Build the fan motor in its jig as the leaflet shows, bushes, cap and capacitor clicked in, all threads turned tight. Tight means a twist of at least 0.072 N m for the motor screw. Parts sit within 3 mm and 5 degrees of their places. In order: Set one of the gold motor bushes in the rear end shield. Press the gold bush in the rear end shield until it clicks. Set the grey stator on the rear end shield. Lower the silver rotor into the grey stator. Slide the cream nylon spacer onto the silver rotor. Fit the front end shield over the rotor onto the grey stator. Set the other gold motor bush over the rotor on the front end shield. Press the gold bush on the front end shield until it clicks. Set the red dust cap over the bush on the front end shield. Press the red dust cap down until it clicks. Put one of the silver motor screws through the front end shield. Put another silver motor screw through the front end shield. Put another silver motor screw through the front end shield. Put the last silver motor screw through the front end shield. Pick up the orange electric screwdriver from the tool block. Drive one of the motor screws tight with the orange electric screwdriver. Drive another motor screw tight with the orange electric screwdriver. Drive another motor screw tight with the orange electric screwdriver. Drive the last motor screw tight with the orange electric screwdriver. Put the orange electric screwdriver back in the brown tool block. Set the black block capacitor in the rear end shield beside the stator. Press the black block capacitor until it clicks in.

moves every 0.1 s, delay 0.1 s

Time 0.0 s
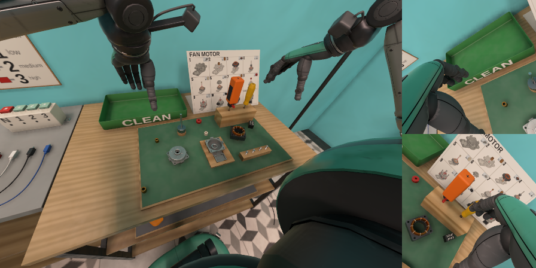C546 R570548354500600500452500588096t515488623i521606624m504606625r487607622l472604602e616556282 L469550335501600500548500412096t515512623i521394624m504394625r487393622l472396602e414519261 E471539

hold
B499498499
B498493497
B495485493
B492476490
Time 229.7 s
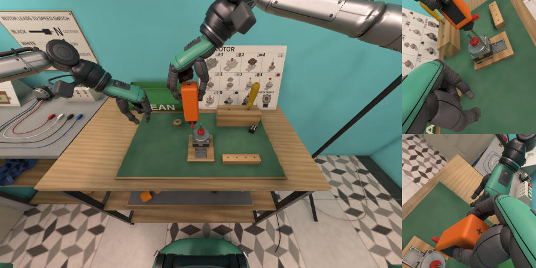C547 R494551333500600499400500493035t518520624i522570625m506570625r490543556l478542551e586515293 L452576336500600500403500475007t515469625i516438626m507456574r490460566l478461560e382525263 E500539

hold
R504493498500507500500e507493495
R509488496500514500500e514487489
R517488494500518501500e523488484
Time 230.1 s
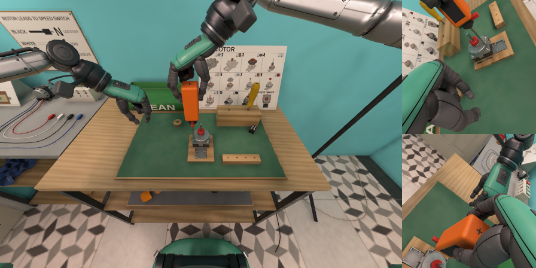C547 R494550333500600498400500496035t518520624i522570625m506570625r490543556l478542551e587515292 L452576336500600500403500475007t515469625i516438626m507456574r490460566l478461560e382525263 E500539

R522495494500518501500e526492482
R525498498500518501500e526494481
R524500503500517500500t505547479
R518503504500513500500
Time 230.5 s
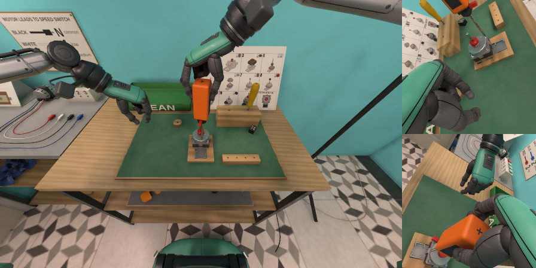C547 R502548332499600499402499521035t518520624i522570625m506570625r490543556l478542551e596511285 L452576337500600500403500475007t515469625i516438626m507456574r490460566l478461560e382525263 E500539

R510506503500508500500
R504505501
hold
hold
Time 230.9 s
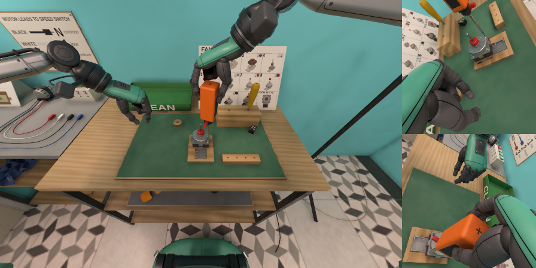C547 R507550333498600499406499534035t519520624i522570625m506570625r490543556l478542551e601511282 L452576337500600500403500475007t515469625i516438626m507456574r490460566l478461560e382525263 E500539

hold
hold
R500500500
R501501502500501500500
R501502502
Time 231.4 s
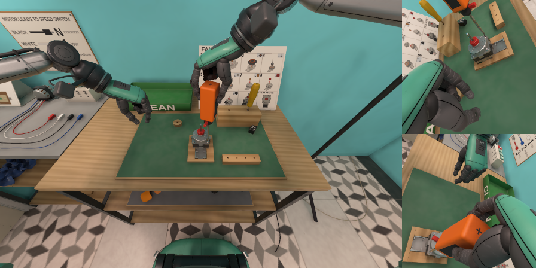C547 R507550333499600499406499534035t519520624i522570625m506570625r490543556l478542551e601512282 L452576337500600500403500475007t515469625i516438626m507456574r490460566l478461560e382525263 E500539

R501501502
R501501501
R501501500
R500502500
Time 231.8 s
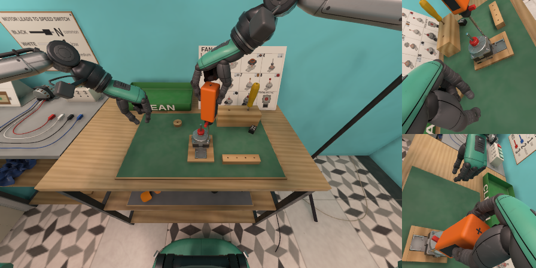C547 R508551334498600499406499534035t519520624i522570625m506570625r490543556l478542551e601512282 L452576337500600500403500475007t515469625i516438626m507456574r490460566l478461560e382525263 E500539

R500502499
R500505499
R500507499
R500511499
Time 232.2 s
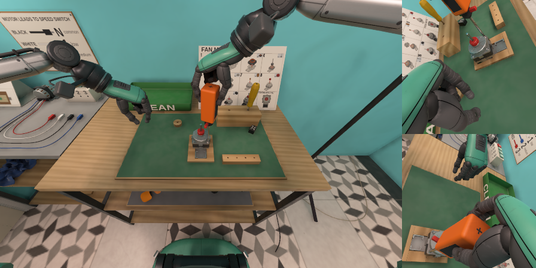C547 R508552334498600499406499535035t520520624i522570625m506570625r490543556l478542551e601513282 L452576337500600500403500475007t515469625i516438626m507456574r490460566l478461560e382525263 E500539

R500514500
R501515500
Rt501547479i499476492
hold
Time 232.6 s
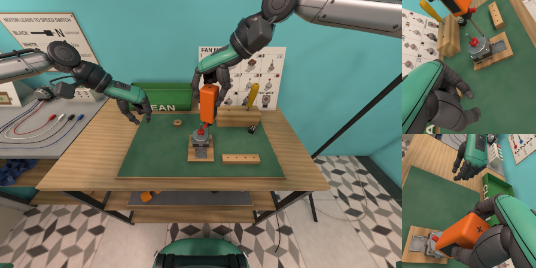C547 R507553335498600500406498535035t521521624i522571625m506570625r490543556l478542551e601513283 L452576337500600500403500475007t515469625i516438626m507456574r490460566l478461560e382525264 E500539

hold
hold
hold
hold
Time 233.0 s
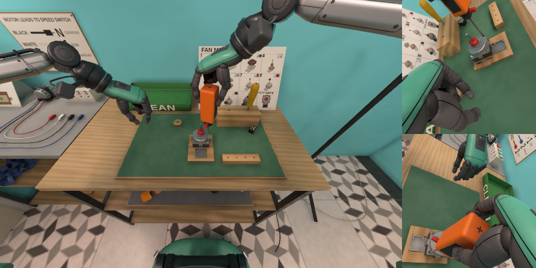C547 R507553334498600500406498535035t520521624i523571625m506570625r490543556l478542551e602513283 L452576337500600500403500475007t515469625i516438626m507456574r490460566l478461560e382525264 E500539

R501513500
hold
hold
hold
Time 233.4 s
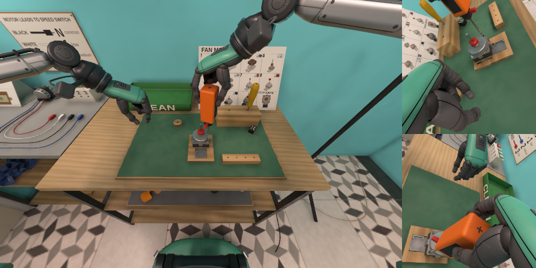C547 R507553334498600500406498535035t520521624i523571625m506570625r490543556l478542551e602513283 L452576337500600500403500475007t515469625i516438626m507456574r490460566l478461560e382525264 E500539

hold
hold
hold
hold
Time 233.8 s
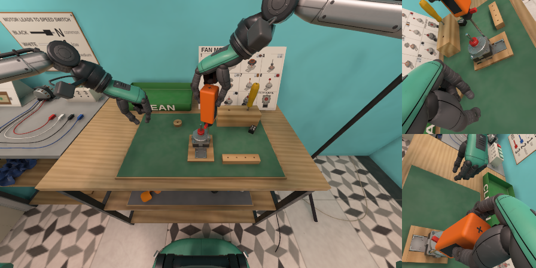C547 R507553334498600500406498535035t520521624i523571625m506570625r490543556l478542551e602513283 L452576337500600500403500475007t515469625i516438626m507456574r490460566l478461560e382525264 E500539

hold
hold
hold
hold
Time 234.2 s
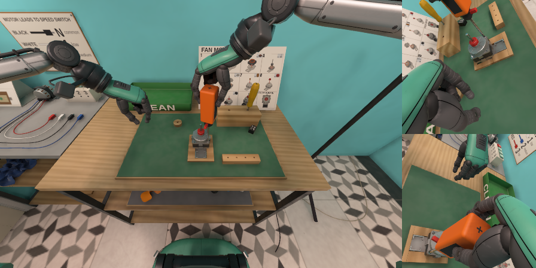C547 R507553334498600500406498535035t520521624i523571625m506570625r490543556l478542551e602513283 L452576337500600500403500475007t515469625i516438626m507456574r490460566l478461560e382525264 E500539

hold
hold
hold
hold
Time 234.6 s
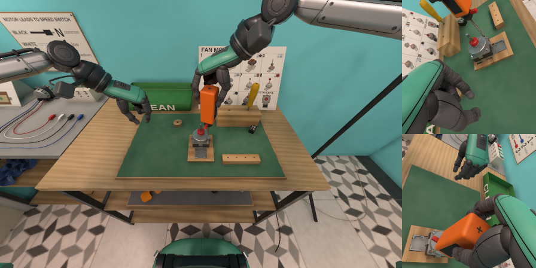C547 R507554334498600500406498535035t520521624i523571625m506570625r490543556l478542551e602514283 L452576337500600500403500475007t515469625i516438626m507456574r490460566l478461560e382525264 E500539

hold
hold
hold
hold
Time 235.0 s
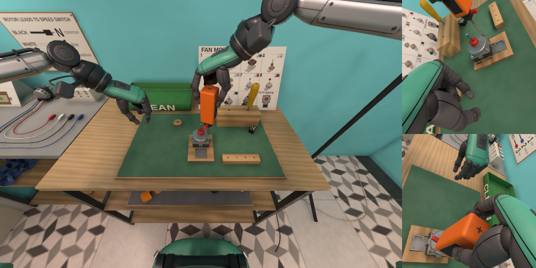C547 R507554334498600500406498535035t519521624i523571625m507571625r490543556l478542551e602514283 L452576337500600500403500475007t515469625i516438626m507456574r490460566l478461560e382525264 E500539

hold
Rt516546480i497480493m497474489
Rt520547479i496483494m496474489
Rt521548479i496482494
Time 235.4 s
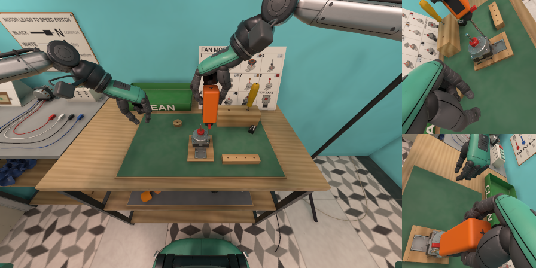C547 R507554334498600499406498533034t505521623i525567624m509573625r490544556l478542551e601514283 L452576337500600500403500475007t515469625i516438626m507456574r490460566l478461560e382525264 E500539

Rt522548478
Rt523548478
Rt524549478m496473489
hold
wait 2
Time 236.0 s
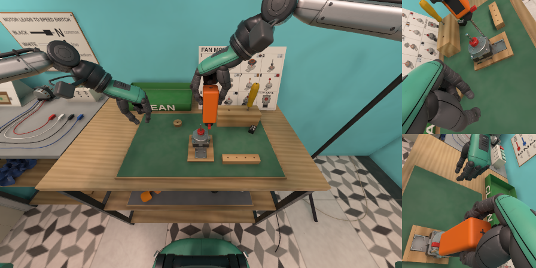C547 R507554334498600499405498532035t507520623i525567625m508573625r490543556l478542551e601514283 L452576337500600500403500475007t515469625i516438626m507456574r490460566l478461560e382525264 E500539

hold
Ri496480493
hold
hold
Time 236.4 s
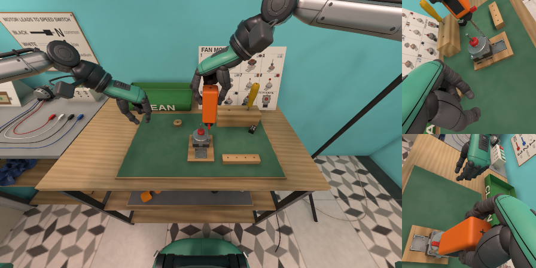C547 R507554334498600500405498532035t509520624i524568625m507573625r490543556l478542551e601514283 L452576337500600500403500475007t515469625i516438626m507456574r490460566l478461560e382525264 E500539

R501504501499501499500
R501500501499500499500
R501497501500499500500
R501494501500498500500
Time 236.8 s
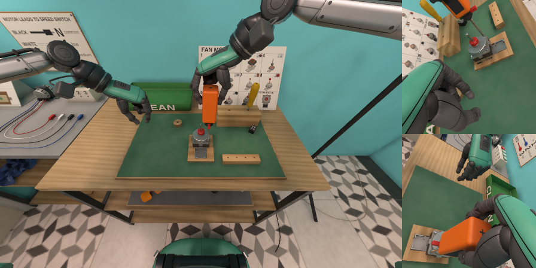C547 R507554334499600499405499531035t509520624i523568625m507572625r490543556l478542551e601514283 L452576337500600500403500475007t515469625i516438626m507456574r490460566l478461560e382525264 E500539

R501494500500495500500e496497502
R500494500500491500500e497499502
R500494500501489500500
R500494499501489500500
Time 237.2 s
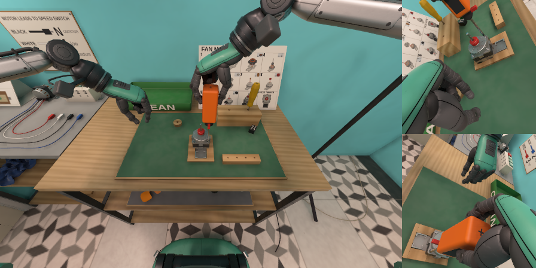C547 R508553334499600498402499521036t513520624i523570625m506572625r490543556l478542551e600514284 L452576336500600500403500475007t515469625i516438626m507456574r490460566l478461560e382525263 E500539

R499494499500489500500t515548477i498477492m499475489
R499494499500489500500
R499493498500488500500
R500493498500488500500t511548477i498476492m500478490
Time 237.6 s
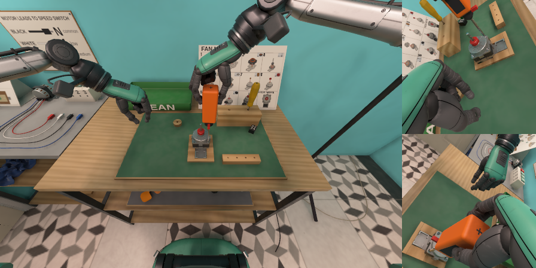C547 R507553334499600498400499505035t520520624i522570625m505570625r490543556l478542551e597517286 L452576336500600500403500475007t515469625i516438626m507456574r490460566l478461560e382525263 E500539

R500493498500488500500
R500493498500489500500e492500505
R500492498500493500500t505547478m502481491e493495503
Rt495546479i501476492e498496500
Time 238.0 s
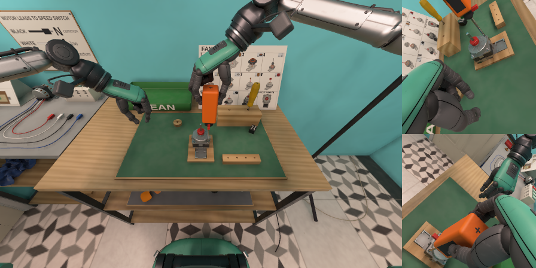C548 R507553334499600498401499484033t527521624i520571625m503567625r490543556l478542551e594518289 L452576336500600500403500475007t515469625i516438626m507456574r490460566l478461560e382525263 E500539

R500492498
hold
hold
Rt498546479m500479490
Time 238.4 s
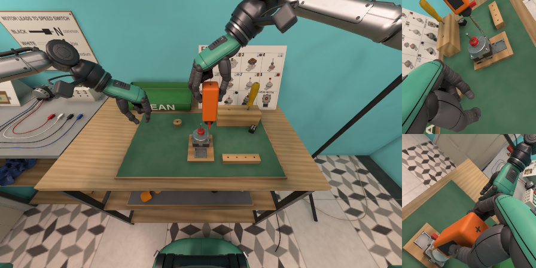C547 R507551334499600499402499482034t526521624i523572626m506569625r490543556l478542551e593517289 L452576336500600500403500475007t515469625i516438626m507456574r490460566l478461560e382525263 E500539

R500500500
hold
R500497499t500546479
R501490500500501500500
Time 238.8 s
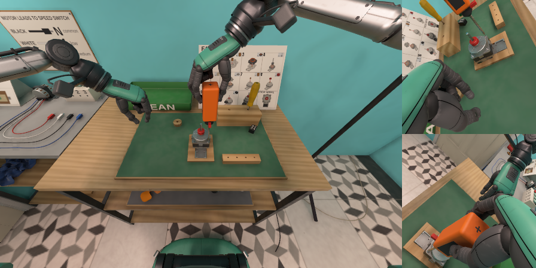C547 R507551334499600498402499482034t524521624i524572626m507570625r490543556l478542551e593517289 L452576336500600500403500475007t515469625i516438626m507456574r490460566l478461560e382525263 E500539

R503482504
R510482516500503500500t501546479
R519487530500505500500e494494502
R527493542500507500500i497474491
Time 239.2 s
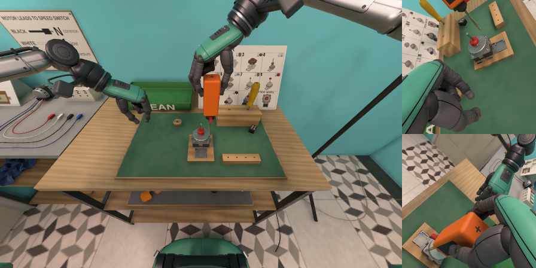C547 R509546336499600498401499484034t526521624i524572626m507569625r490543556l478542551e592516290 L452576336500600500403500475007t515469625i516438626m507456574r490460566l478461560e382525263 E500539

R530495547501508500500
R531498549501509500500
R531498550501509500500t500546479m498479490
R529499548501508500500
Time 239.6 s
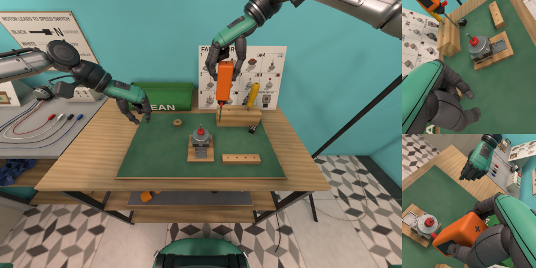C547 R519545352499600498400499493034t528521624i523572625m507569625r490543556l478542551e588516292 L452576336500600500403500475007t515469625i516438626m507456574r490460566l478461560e382525263 E500539

R527500545501508500500
R522499536501506500500
R516499526501504500500
R508499513501502499500
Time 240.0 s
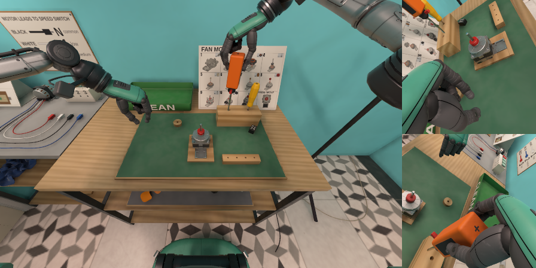C547 R530545371498600499400498505033t530521624i523571625m506567625r490543556l478542551e575517297 L452576336500600500403500475007t515469625i516438626m507456574r490460566l478461560e382525263 E500539

hold
hold
hold
R499502501
